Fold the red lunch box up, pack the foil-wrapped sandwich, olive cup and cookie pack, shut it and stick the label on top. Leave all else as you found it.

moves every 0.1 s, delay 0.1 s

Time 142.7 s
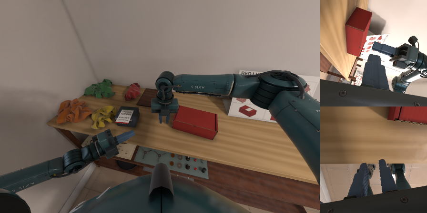C542 R506607338500600500600500499020e576545311 L473607321581508558500401514000e373575246 E500542

R558497516500502500500 L446525536497487504500
R557497515500503500500 L453535532497487503500
R557497515500506500500 L464534523498490502500
R557497515500509500500 L477525514499493501500
R557497515500511499500 L489513507499496501500
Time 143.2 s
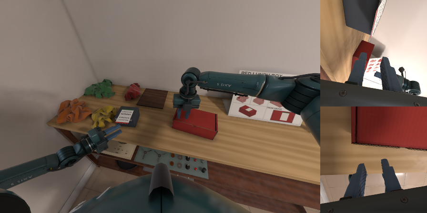C542 R533606345500600500600500495028e596544303 L450619336569515571502402518026e372573246 E500542

R557497515500511499500
R556497515500510499500
R557497515500510500500
R556497515500510500500e517496485
R554498514500510500500
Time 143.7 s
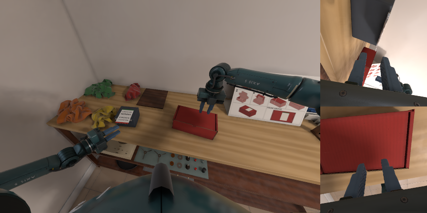C542 R562604353500600500597500476028e610544294 L447623338566516573502402519026e372575246 E500542

R542498512500508499500
R529499508500505499500
R514499504
hold
hold
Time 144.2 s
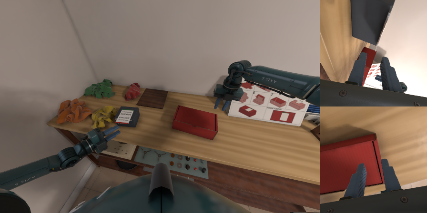C542 R582603358500600500594500465028e614544289 L448623337566516573502402519026e373575246 E500542

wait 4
L501500501
hold
L500500500
hold
L500500501
L501500510
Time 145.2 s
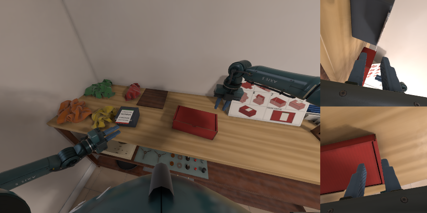C542 R582603358500600500594500465028e614544290 L448623338566516573502402519026e373575246 E500542

L502500519
L502500524
L503500523
L502500518
L501500512
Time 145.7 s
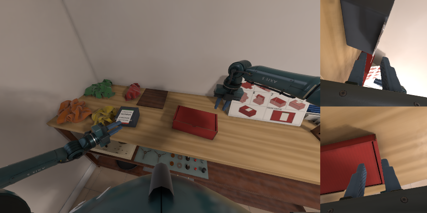C542 R582603358500600500594500465028e614544289 L449623346566516573502402519026e375578252 E500542

hold
L500500502
hold
L500500500500500500495
hold
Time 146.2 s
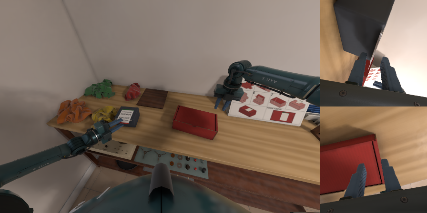C542 R582603358500600500594500465028e614544290 L449623350566516573502402519026e376578254 E500542

L500500500500500500495
L500500500500500500495
L500500500500500500495
L500500500500500500495
L500500500500500500496
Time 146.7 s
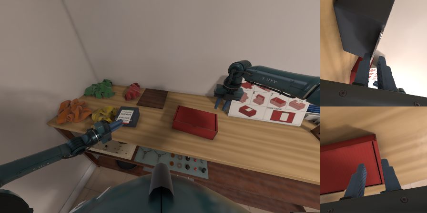C542 R582603358500600500594500465028e614544289 L449623350566516573502402519011e376578254 E500542

L500500500500500500497
hold
L500500500500500500497
hold
hold
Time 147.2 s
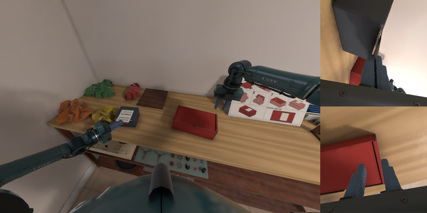C542 R582603358500600500594500465028e614544290 L449623350566515573502402519000e376578254 E500542

L500499499
L500493498
L500482495
L500471491
L499465490
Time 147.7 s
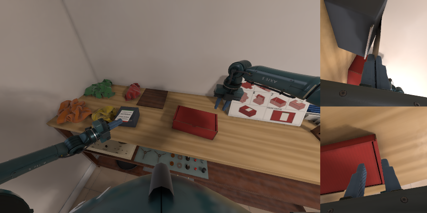C542 R582603358500600500594500465028e614544289 L449618348566516573502402519000e375576253 E500542

L499465491
L500474493
L500487496
hold
hold
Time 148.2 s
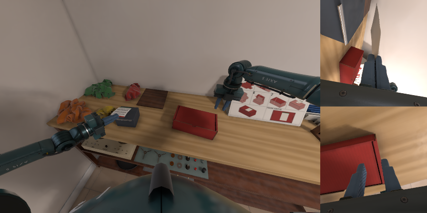C542 R582603358500600500594500465028e614544290 L449605345566516573502402519000e371568248 E500542

hold
L528498498500502500500
L555496495500504500500
L570495493500505500500
L568495493500505500500
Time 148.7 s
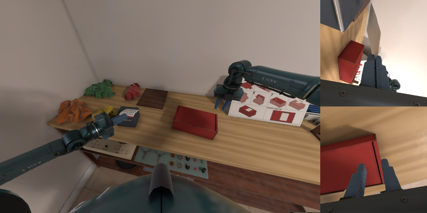C542 R582603358500600500594500465028e614544289 L463604344569516571503402519000e374578249 E500542

L567495494501505500500e548558511
L568496495500505500500e551549516
L568497496500505500500e554541518
L568497496500505500500e557534518
L568498496500505500500e558527518
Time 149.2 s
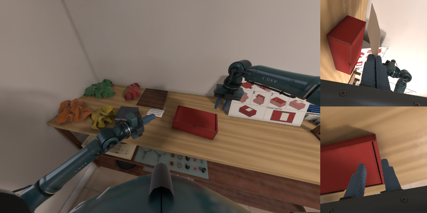C542 R581603358500600500594500465028e614544289 L498602341574516565505402519000e400607255 E500542

L568499497500505500500e558521517
L567500498500504500500e558516516
L568501498500504500500e563513510
L567501498500505500500e563508508
L565502498500505500500e557501509
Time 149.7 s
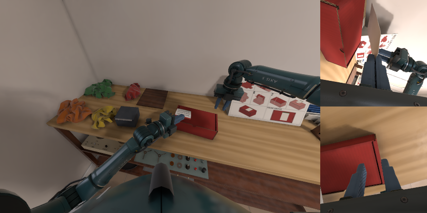C542 R582603358500600500594500465028e614544289 L533601340579516559506402518000e431618263 E500542

L551502499500504500500
L534503501
L517514506
L508524511e508499501
L504531513e504499502
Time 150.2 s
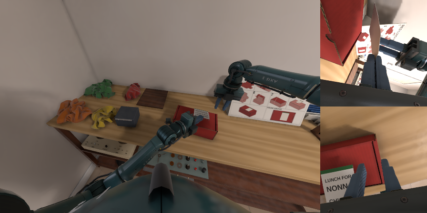C542 R581603358500600500594500465028e614544290 L553605341582516555507402518000e451617266 E500542

L503530512e503499502
L502524509e502499502
L501516505e502499501
L501509502e501500500
L500503500
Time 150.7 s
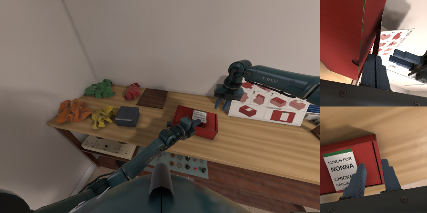C542 R581603358500600500594500465028e614544289 L555617345582515555507402518000e452616267 E500542

hold
hold
R485505508
R470510515
R460513519500500500500
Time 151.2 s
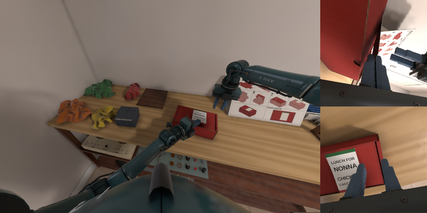C542 R577604360500600500594500465028e613544291 L555617345582516555507402518000e452616267 E500542

R463514518
R471522515
R479530512
R489529507
R496521503
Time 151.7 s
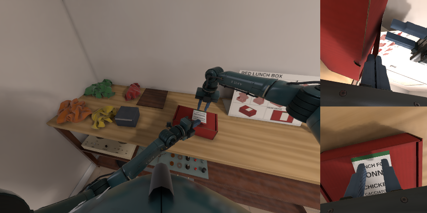C542 R562615368500600499594500465028e599549301 L555617345582516555507402518000e453616267 E500542

R500513501
R500508500
L500497501
L501494502500500500514
hold
